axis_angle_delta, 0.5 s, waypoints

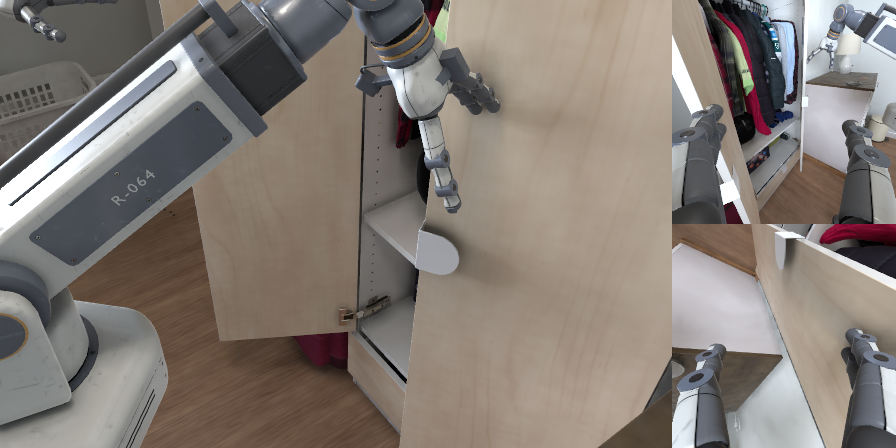R 315 -614 1220, 16 -49 -85, 95 -17 28, 126, tips 0 -75 146, 12 75 146, -12 74 147. L 619 13 1209, -12 -99 -7, -99 13 -10, 126, tips 0 75 145, 12 -74 147, -12 -74 147. Camera -329 -582 1640, 75 14 -65, 18 -98 0

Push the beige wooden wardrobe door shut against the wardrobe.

right position: 10.0 -2.3 -0.7; rotation: -0.04 -0.46 -0.89 12.1; thumb: 0.0 0.0 0.0; index: 0.0 0.2 0.0
left position: 0.0 0.0 0.0; rotation: -0.76 -0.39 -0.51 0.1
